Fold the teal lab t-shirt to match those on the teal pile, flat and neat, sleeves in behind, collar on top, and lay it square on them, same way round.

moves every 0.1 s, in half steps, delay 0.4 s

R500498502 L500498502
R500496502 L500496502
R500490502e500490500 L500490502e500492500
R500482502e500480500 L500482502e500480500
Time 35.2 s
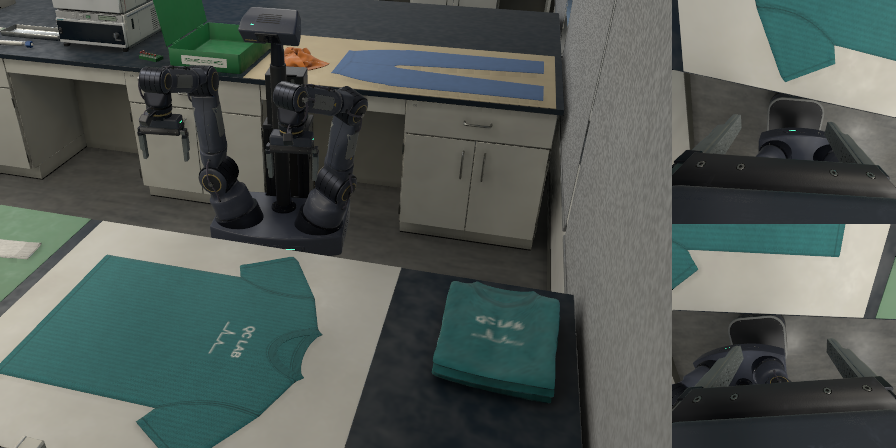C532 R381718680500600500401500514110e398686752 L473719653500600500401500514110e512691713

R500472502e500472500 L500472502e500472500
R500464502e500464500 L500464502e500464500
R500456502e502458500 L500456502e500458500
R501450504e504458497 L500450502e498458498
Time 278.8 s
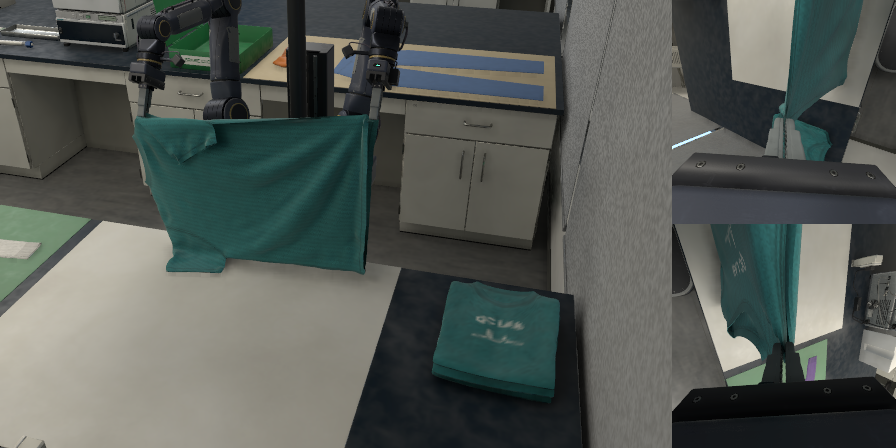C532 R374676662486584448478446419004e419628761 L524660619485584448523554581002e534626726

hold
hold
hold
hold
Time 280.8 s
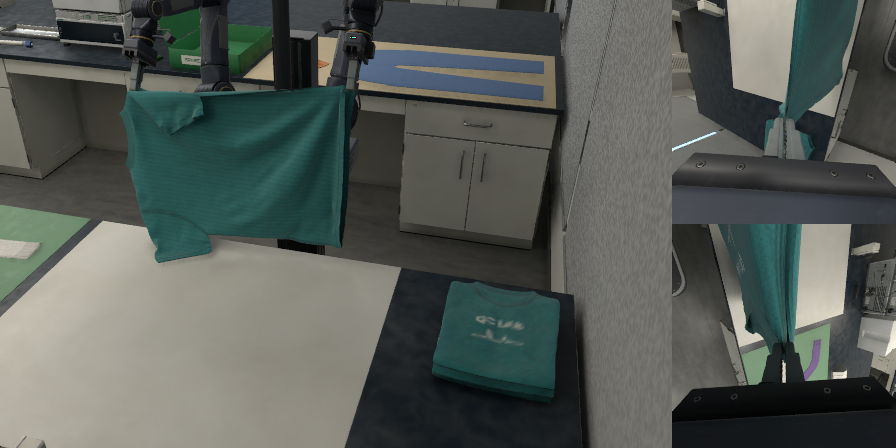C532 R360673699485582445478443421004e406628799 L510656656485582445523557579002e520626763

hold
hold
hold
hold
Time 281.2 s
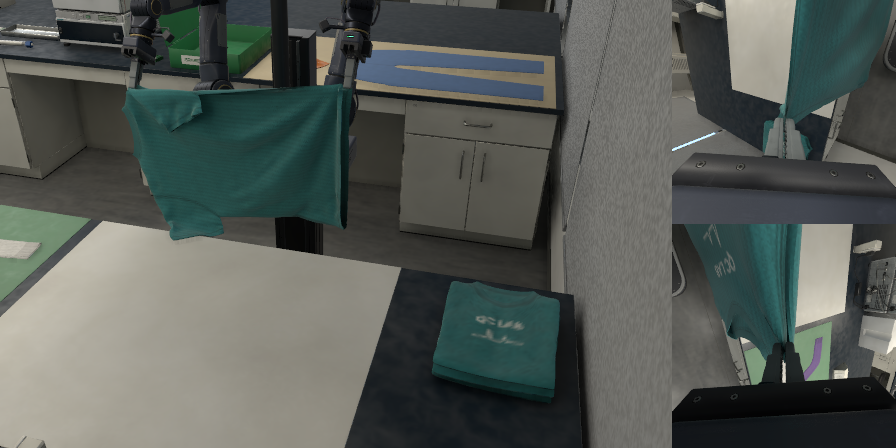C532 R360673699485583446478444420004e405628800 L510656656484582445523557579002e520626765

hold
R500500500500500500500
hold
hold
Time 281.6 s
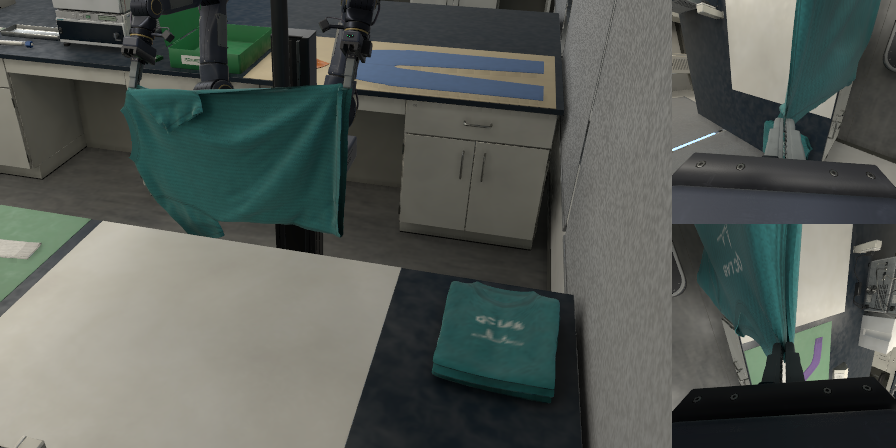C532 R360673700485583446478444421004e405628800 L510656657484582445523557579002e520626765

hold
hold
hold
hold
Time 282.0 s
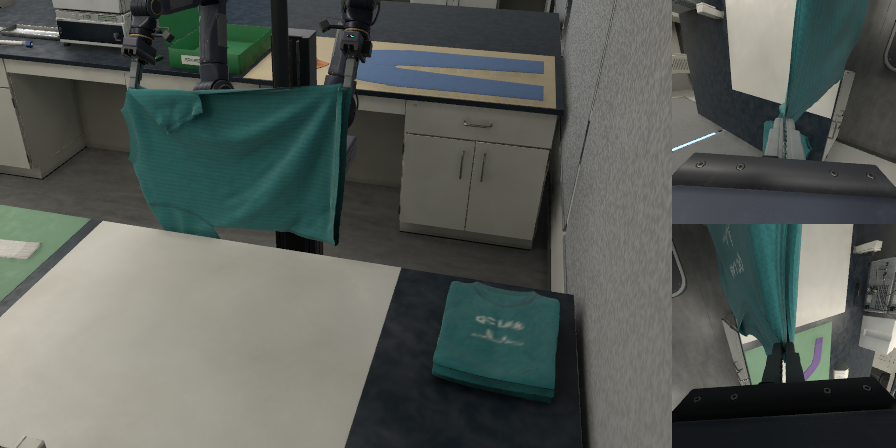C532 R360673699485583446478444420004e405628800 L510656657484582445523557579002e520626765

hold
hold
hold
hold
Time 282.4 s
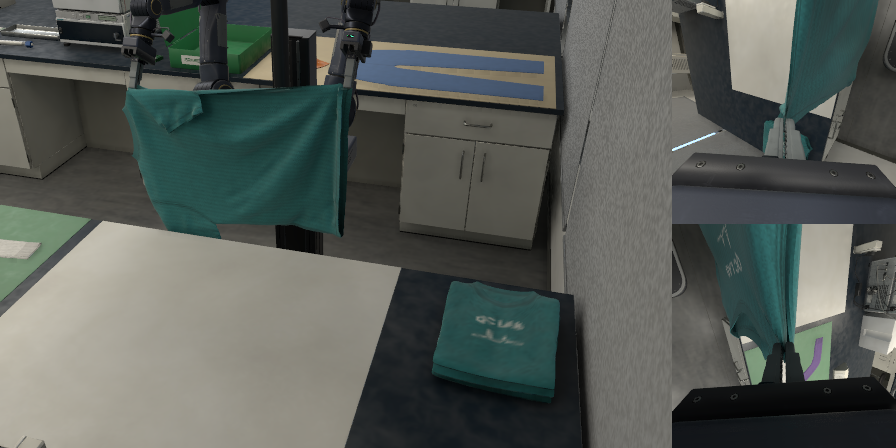C532 R360673699485583446478444420004e405628800 L510656657484582445523557579002e520626765

hold
hold
hold
hold
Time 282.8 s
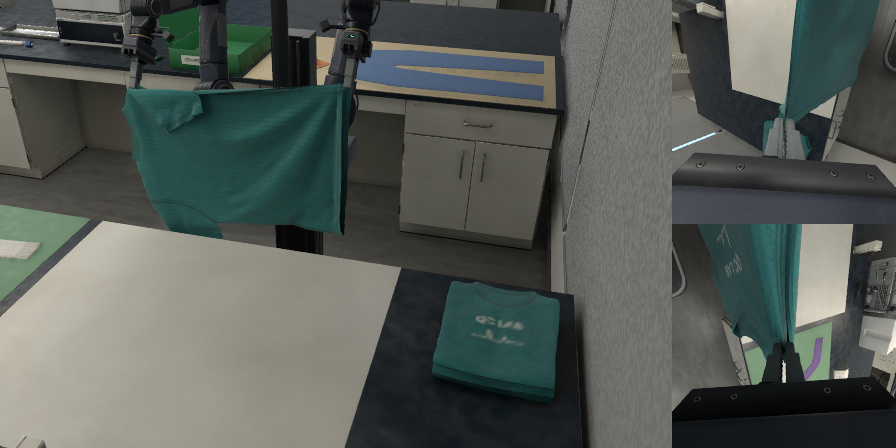C532 R360673699485583446478444420004e405628800 L510656657484582445523557579002e520626765

hold
hold
hold
hold
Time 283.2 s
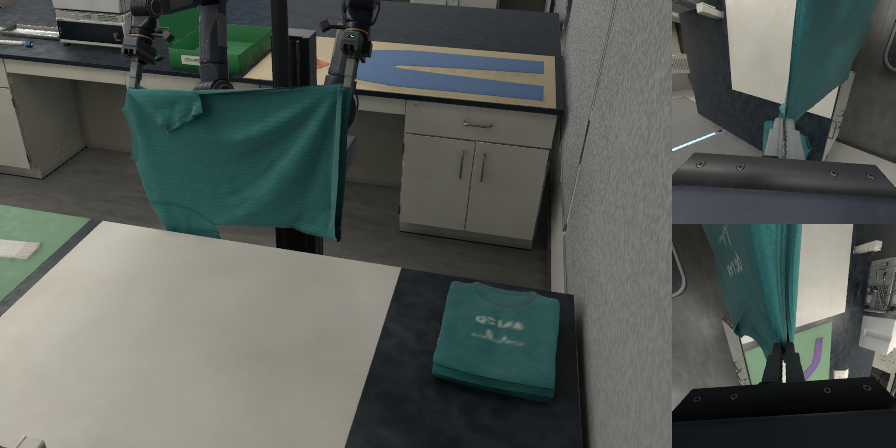C532 R360673699485583446478444420004e405628800 L510656657484582445523557579002e520626765

hold
hold
hold
hold
